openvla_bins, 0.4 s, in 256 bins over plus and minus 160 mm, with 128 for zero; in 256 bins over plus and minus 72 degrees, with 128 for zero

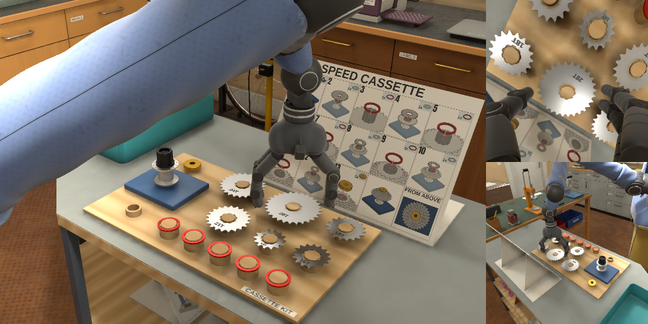R 104 71 1165, -1 88 48, -100 -5 7, 122, tips 0 -73 177, 15 71 178, -15 71 178. Base. Camera 691, 1 -87 -49

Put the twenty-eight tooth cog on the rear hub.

128 139 133 128 128 128 204 128 128 128 128 128 128 128 128 128 128 128 128
